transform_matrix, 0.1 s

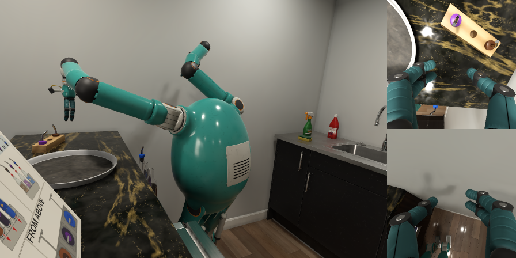R 440 -240 1390, 68 0 -73, -1 -100 -1, 50, tips 0 -34 146, 12 33 147, -12 33 147. L 428 520 1164, 11 7 -99, 98 -16 10, 56, tips 0 37 145, 12 -36 147, -12 -36 147. Base. Camera -767 849 1373, 70 -69 -22, -69 -72 5
right matrix: 0.733 -0.013 0.681 0.440 -0.015 -1.000 -0.003 -0.240 0.681 -0.008 -0.733 1.390; gripper: 0.050; thumb: 0.000 -0.034 0.146; index: 0.012 0.033 0.147; middle: -0.012 0.033 0.147
left matrix: 0.148 0.983 0.107 0.428 0.986 -0.156 0.066 0.520 0.082 0.096 -0.992 1.164; gripper: 0.056; thumb: 0.000 0.037 0.145; index: 0.012 -0.036 0.147; middle: -0.012 -0.036 0.147
base: 0.000 0.000 0.000

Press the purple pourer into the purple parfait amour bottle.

right matrix: 0.733 -0.013 0.680 0.440 -0.015 -1.000 -0.003 -0.240 0.680 -0.008 -0.733 1.390; gripper: 0.051
left matrix: 0.213 0.976 0.044 0.446 0.976 -0.215 0.041 0.573 0.049 0.034 -0.998 1.143
